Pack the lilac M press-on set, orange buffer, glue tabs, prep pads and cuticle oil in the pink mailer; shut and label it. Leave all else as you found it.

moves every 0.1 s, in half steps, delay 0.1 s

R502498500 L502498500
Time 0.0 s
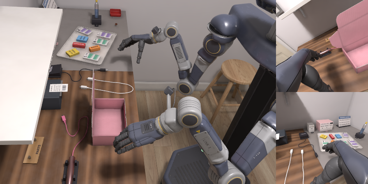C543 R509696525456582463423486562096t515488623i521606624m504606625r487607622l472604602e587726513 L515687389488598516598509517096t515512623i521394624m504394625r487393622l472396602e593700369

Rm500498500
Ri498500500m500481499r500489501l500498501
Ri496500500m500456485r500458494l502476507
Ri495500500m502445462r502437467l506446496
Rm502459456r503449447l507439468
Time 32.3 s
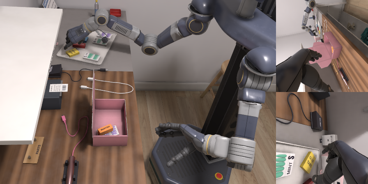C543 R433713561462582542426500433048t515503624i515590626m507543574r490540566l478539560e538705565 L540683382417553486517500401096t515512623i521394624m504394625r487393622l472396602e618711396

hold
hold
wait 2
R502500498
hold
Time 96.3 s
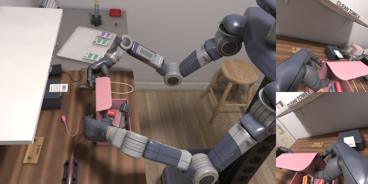C543 R477692457509550414400500490017t515519624i516560626m507543575r490540566l479539559e564710510 L481691417492550586600500510021t515483624i516437625m507456574r490460566l479461560e577710379

R500498498i501494500 L500498504i500505500
R502498496i501494500 L500498504i500505500
R502498496t501508499i501495498m500500499 L500498504i501505500
R502498496t501512498i501493496m500500497r500500498l500501498 Li500505500
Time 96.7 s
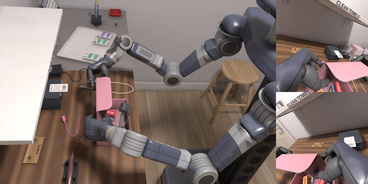C543 R476692457509550414400500490016t514518624i516555626m507543575r490540566l479539559e564710510 L480691418492550586600500509019t515483624i516442626m507456574r490460566l479461560e577710380

R502498496t501515498i501490496r500500497 L500498502i500505500
Rt501512498i501491497m500500497l500500497 L500498504i500505500
R502498498i502491497m500500497r500500497l500500498 L500500504t501492500i501505498m500500499r500500499l500500499
R502498498t501508498i502491497m500500497r500500497l500500498 L500500504t501490499i501505497m500500498r500500498l500499498
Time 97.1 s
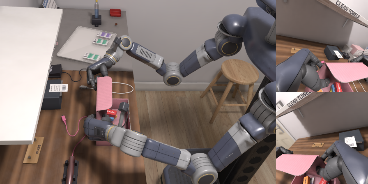C543 R476692456509550414400500490001t515529623i517548624m507543571r490540563l479539557e563710510 L480691418492550586600500509016t515483624i516447626m507456574r490460566l479461560e576710380

R502498496t500506499i501494498m500500497l501501498 Lt500488499i501507497m500500497r500500497l501500497
Rt500507499m500500497r500500497l501501498 L500498502t500488499i501509497m500500497r500500497l501500497
Rt500508498i500494498m500500497l501501498 Lt500489499m500500497r500500497l501500497
Rt501509498i501493498m500500497r500501497l500500498 Lt500491498i501508497m500500497r500500497
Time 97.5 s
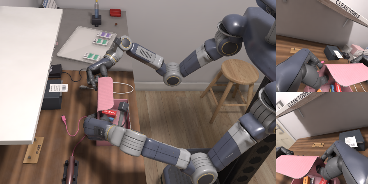C543 R476692456509550414400500490000t515530623i518546623m507544568r490540560l479540554e563710510 L480691418492550586600500510005t515475624i517453624m507456571r490460563l479461557e576710380

Rm500500497l500500498 Lt500491498i502509496m500500497r500500497l500500498
Rt501507499i501494498
Rt500502499i500499499m500500501r500500501l500500501 L504498500t500497500i500502499m500500501r500500501l501500500
R502500502t500500499i500502500m500500502 Lt500501500i498499500m500500502l500500501
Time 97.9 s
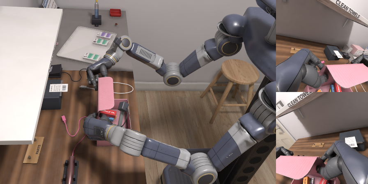C543 R476691456509550414400500490000t515530624i518545624m507544564r490541557l479540552e563710510 L480691419492550586600500510001t516472624i520456623m507456568r490460560l479461554e576710380

Rt500498499i500503500r500499501 Lt500502500i498497501
R502498502t500497500i500504500 Lt500504500i499497501
Rt500496500i499504500 Lt500504500i499496501
Rt500488501i497522501m500500504r500500502l501499502 Lt500512500i497478500m500500502r500500502l500500502
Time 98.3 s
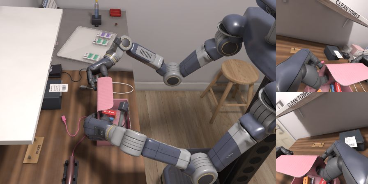C543 R476692456509550414400500490005t515526623i517550624m507544566r491540559l479540553e563710510 L480691418492550586600500510007t515476624i518451625m507456570r490460562l479461555e576710380

Rt501477500i498534499m500500505l501498503 Lt500522499i497467499m500500503
Rt501475500i499529500m500500505r499501504 Lt500526498i498468498m500500503r500500503
Rt501481499i500513500m500499503r499500504l500500502 Lt500520498i499484500l500500502
Rt500497500m500500503r500501503l500500502 Lt500504500i500497501m500500502r500500502
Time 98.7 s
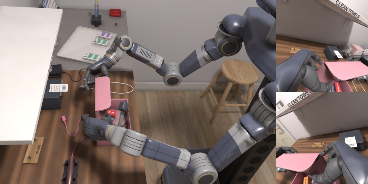C543 R476691456509550414400500490045t515503624i515582624m507543571r490541562l479539556e563710510 L480691418492550586600500510047t515499623i515418624m507456573r490460564l478461557e576710380

Rt500505501r500500502 L504498500t500496501
R504500502r500500502l500500502 Lt501494501l501500501
Rt500505501 L504500498t500495501
R504498502t499504500 L504500498
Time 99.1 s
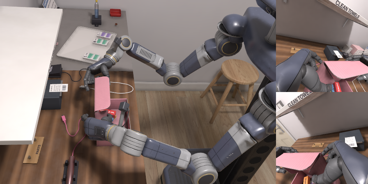C543 R477692456509550414400500490043t516504624i515581625m507543574r490541565l479539559e564710510 L480691418492550586600500510046t516499624i515419625m507456574r490460566l479461559e576710380

R504498504t500502500 L506498497
R505498506 L506498497t499500500
R505498508t500499500 L506498495
R503500508 L506498495t500501500
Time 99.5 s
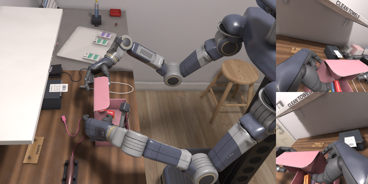C543 R477691457509550414400500490041t515506625i515581625m507543574r490541566l479539559e564710510 L481691418492550586600500510044t515497624i515419625m507456574r490460566l479461559e577710380

R503500508 L505500493
R505500508 L505500493
R503498510 L505498491
R503498514 L505498487
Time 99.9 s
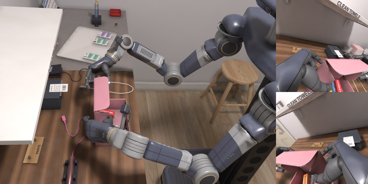C543 R477692459509550414400500490042t515506625i515581625m507543574r490541566l479539559e564710511 L482692416492550586600500510045t515498624i515419625m507456574r490460566l479461559e577710379

R502498520 L506498481
R501500524 L505498475
R497498532t500501500 L505498467t500499500
R496498543t500503500e496492521 L506498459t500497500
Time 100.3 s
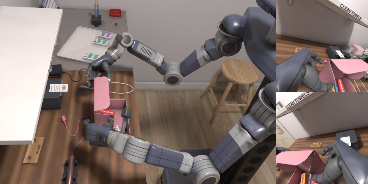C543 R477692463509550414400500490042t515506625i515581625m507543574r490541566l479539559e564710512 L482691411492550586600500510045t515498624i515419625m507456574r490460566l479461559e578710378

R495498547t500505500e496492523 L507498453t500495500
R495498545t500506500e496492519 L505498455t500493500
R499498528 L503498474t500493500
L503498492
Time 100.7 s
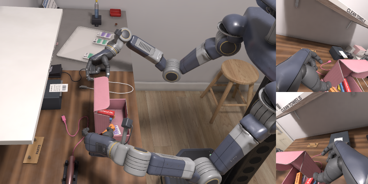C543 R476691473509550414400500490036t515511625i515581625m507543574r490541566l479539559e564709516 L483691402491550586600500510039t515492624i515419625m507456574r490460566l479461559e578709375

Lt500497500
hold
R502496498502500502500t500502500i500498501 L502500502498500502500t500497500i500504500
R499480494510500501500t500505499i500494500 L504500502493508511500t500489500i500512500
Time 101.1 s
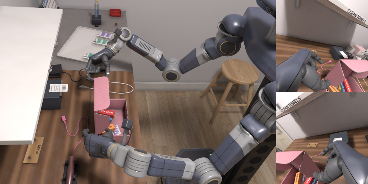C543 R476691473509550414400500490035t515512625i515581625m507543574r490541566l479539559e564709517 L483691401491550586600500510035t515488624i515419625m507456574r490460566l479461559e578709374

R499460486520498500500t500501500i500498500 L508502499486516522500t500489500i500512500
R497442476532498501500t500506499i500493499 L510502497481522530500t500489500i500513500
R498436466538498502500t500499500i500502500 L512504499477526535500t500491500i500506500
R500436460540496502500 L514502499476528537500t500497500i500504500
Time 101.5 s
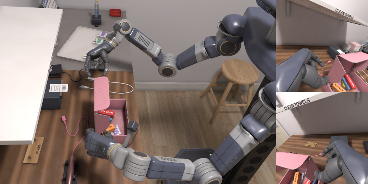C543 R475683470509565425401502489028t515517624i515575625m507543574r490541566l479539559e557702517 L484692401493558581598518495016t515476625i515433626m507456574r490460566l479461559e578709374

R502444458540496502500 L514502499478528537500t500496500i500502500
R503454455538498502500 L514504499478528537500t500498499i501505499
R505464451538498502500 L514504499478526537500t501491497i502510497m500500497r500499498l500500498
R506474445540498502500 L514504501476526537500t500499500i500499500m499500500r499500500l500500501
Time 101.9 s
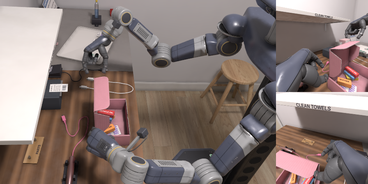C543 R475673461510585448401504488031t515515624i515579625m507543574r490541566l479539559e547686515 L487694400491569572586542470009t515471624i515438625m507456574r490460566l479461559e578708373

R506482441540498502500 L514504501476528539500i499496501r500500501l500500501
R506492439538498502500 L514504501478528539500
R508498439538498502500 L514504499478526537500
R508502439536498502500 L514504499477526535500
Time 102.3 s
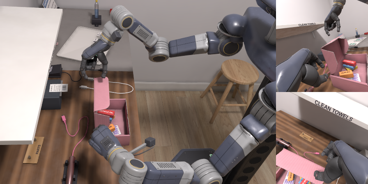C543 R476670449510596476401507488031t515515624i515579625m507543574r490541566l479539559e541672505 L489695400483577561563556446009t515471624i515436625m506456574r490460566l479461560e577707372

R508502443532498503500 L514504501479526532500
R507504455526498503500 L510502501483520528500
R505502467518500502500 L508500501486514520500
R502500484508500501500 L506500501493508511500
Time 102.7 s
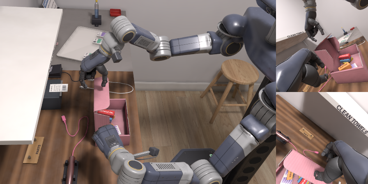C543 R477671438509600499401509489031t515515624i515579625m507543574r490541566l479539559e539663493 L491696399475581554539559429010t515471624i515436625m506456574r490460566l479461560e576706371

hold
hold
hold
hold
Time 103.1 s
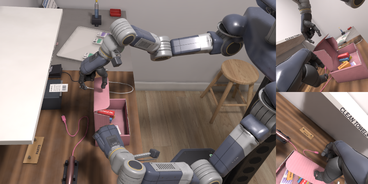C543 R476671437509600501401509489031t515515624i515579625m507543574r490541566l479539559e540661490 L492697399474581553536559428010t515471624i515436625m506456574r490460566l479461560e576705370

hold
R502500504
hold
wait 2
R504514502
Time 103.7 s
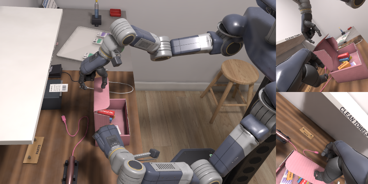C543 R476671437509600501401509489031t515515624i515579625m507543574r490541566l479539559e540661490 L491697399474581553536559428010t515471624i515436625m506456574r490460566l479461560e576705370

R506528501e501520510
R508530503e501522512
R510526503e501520510
R510526503
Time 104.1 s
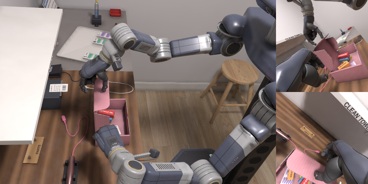C543 R477676437509600501401509489031t515515624i515579625m507543574r490541566l479539559e540665492 L491697399474581553536559428010t515471624i515436625m506456574r490460566l479461560e576705370

R506524503
R502514502
R502504502
hold
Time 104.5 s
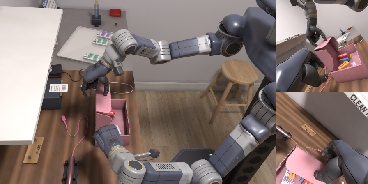C543 R478681437509600501401509489032t515514624i515579625m507543574r490541566l479539559e540668493 L492697399474581553536559428010t515471624i515436625m506456574r490460566l479461560e576706370

hold
R506500501t500504500i500496500
R510502503500500502500t500505500i500495500
R512502503t500505500
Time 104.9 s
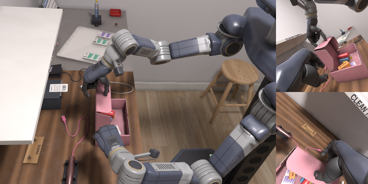C543 R479681437509600501401509489029t515516624i515577625m507543574r490541566l479539559e540669494 L491697399474581553536559428010t515471624i515436625m506456574r490460566l479461560e576706370

R510504503t500504500i500495500
R510504503t500504500i500496500
R513502505
R517502504500500504500t500499500i500499500
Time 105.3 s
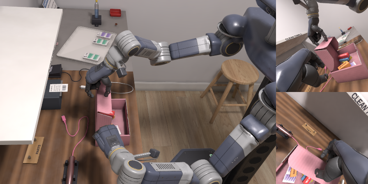C543 R481682437508600501401508489021t515521624i515572625m507543574r490541566l479539559e541670494 L492697399474581553536559428010t515471624i515436625m506456574r490460566l479461560e576706370

R521506504499500510500t501506499i501493499m500500499r500500499
R533510507498500520500t501515497i502484496m500500497r500500497l501501498
R547514507497500528500t501519496i502481495
R551518509496500535500t500496501i499505501m500500502r500500502l500500501
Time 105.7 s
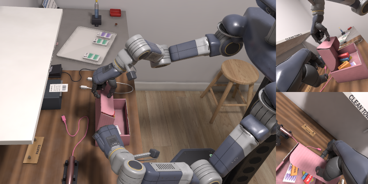C543 R486684438497600500401497489009t515529623i516563624m507543572r490541564l479539558e542676498 L491697399474581553536559428010t515471624i515436625m506456574r490460566l479461560e576706370

R549522509496500537500t499491502i498511502m500500502r500500502
R547530507496500535500t500489503i498513503m500500502r500500502
R545532505496500535500t500492501i499507501m499500501e534556541
R539532506496500535500t500495501e538552538
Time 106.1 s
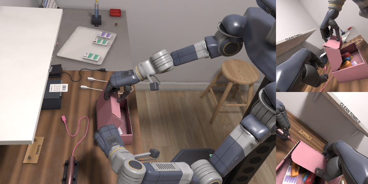C543 R496689439470595497405470490021t515522625i515574626m507543573r490541565l478539560e548691506 L492697399474581553536559428010t515471624i515436625m506456574r490460566l479461560e576705370

R535534506496500535500t500498500
R533534505496500535500i500498500
R529534505496500537500t501508499i501493499
R524536503498500536500t501512498i501490498m500500498r500500499l501500498
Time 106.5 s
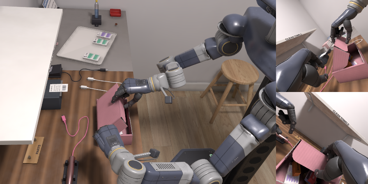C543 R502695440445583494417445491025t515519625i514576626m506543574r490541566l478539560e557703514 L492697399474581553536559428010t515471624i515436625m506456574r490460566l479461560e576705370

R523538504498500534500i501490498m500500497r500500498e552540531
R522540502497500530500i501491498r500500497l501500498e547532527
R520538502498500522500t500506499i501492499m500500497r500500497l500501498e540524520
R516526502500500498500t500506499i501491499m500500497r500500497l500500498
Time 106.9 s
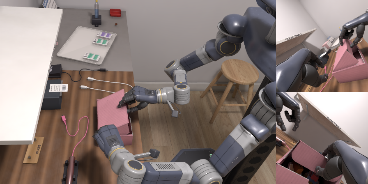C543 R506703440427568492433426492014t516528624i515569625m506543571r490541563l479539557e569712521 L492697399474581553536559428010t515471624i515436625m506456574r490460566l479461560e576705370

R512518503501500476500t500506499m501500497r500500497l500500498
R514518503503500474500t500507499i500492499m501500497r500500497l500501498
R514520503504500479500t500504499i500495499m500500497l501501498
R512520503503500486500t500502500i500497500m500501498r500501498l500501498
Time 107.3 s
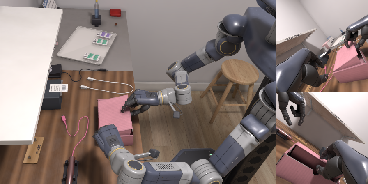C543 R509707440435576493425434492009t515530624i516566625m507543568r490541560l479540555e572714520 L491697399474581553536559428010t515471624i515436625m506456574r490460566l479461560e576705370

R508520501501500492500t500501500i500498500
R506518501501500494500t501500500i500499500m500501501r500501500l500500501
R504520502t500499500m500500502r500500502
R502524502500500496500i500498499m500500503r500500503l501499502
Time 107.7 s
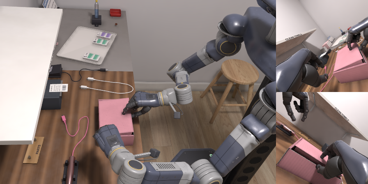C543 R511711441441580493420440491009t515533623i515569626m507544566r490541559l478541553e573715520 L492697399474581553536559428010t515471624i515436625m506456574r490460566l479461560e576705370

R502526502501500494500t500494501m500499503r500499503l500499502
R500524502m500500503
Rt500490503m500500503r500500502l500500502
Ri501494500
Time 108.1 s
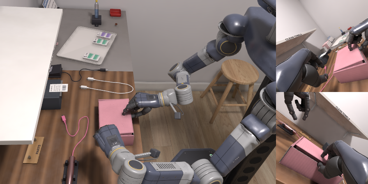C543 R512712441442581493419442491004t515539621i514573626m507544570r490541562l478539556e574715520 L492697399474581553536559428010t515471624i515436625m506456574r490460566l479461560e576705371

Rr500500502
R496516500
R490506499m500500501l500500501e488492499
R486494499i500495499e480488498
R488484499e481488494
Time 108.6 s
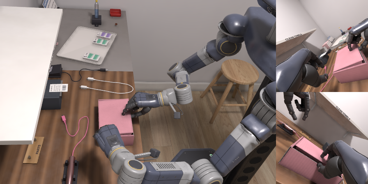C543 R512712441442581493419442491005t515537621i515572626m507544572r490541564l479540558e573715520 L492697399474581553536559428010t515471624i515436625m506456574r490460566l479461560e576705371

R496478500e485490494
R512478503i500499500e494496499
R527488505t500495500i500501500e504504502
R529504505500498500500t500495500m499500502r500500502l500500501
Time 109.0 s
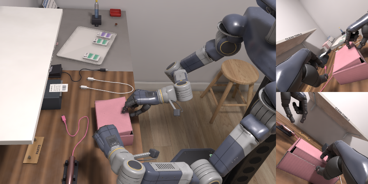C543 R512708441443582494418443491013t515528624i515569625m507544572r490541564l478540558e570713519 L491697399474581553536559428010t515471624i515436625m506456574r490460566l479461560e576705370

R520516502
R510524501
R504526502
R502522502
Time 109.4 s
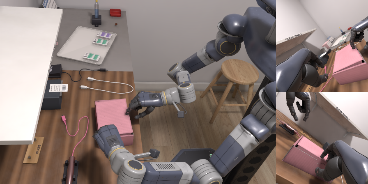C543 R515712441443582493419443490018t515524624i515571626m506544574r490541566l478540559e573715520 L492697399474581553536559428010t515471624i515436625m506456574r490460566l479461560e576705370

R500516500
R500508500
hold
R502502502
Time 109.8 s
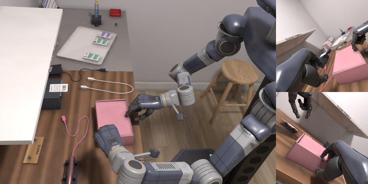C543 R515715441443582493419443490018t515524624i515571625m506544574r490541566l478540559e576716520 L492697399474581553536559428010t515471624i515436625m506456574r490460566l479461560e576705370

hold
R502498502t500504501
R504478504i500499500
R503458508500500502500t500505500e480488498
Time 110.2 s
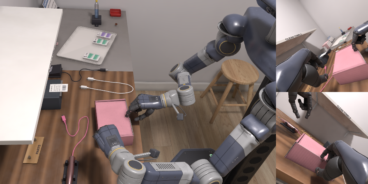C543 R515714441443582493418443490017t515525625i515571625m506544574r490541566l478540559e576717520 L492697399474581553536559428010t515471624i515436625m506456574r490460566l479461560e576705370

R474452525498500504500t501506499i501492499r500500499l501500500e477482514
R442456542499500506500t501509498i501488498m500500497r500500497l501500498e483480534 L502498502
R421468553499500508500t500501500i500495500m501500500r500499500l501499500e492480543
R413480553499500508500t500506499i500495499m501500500r499500500e497480545
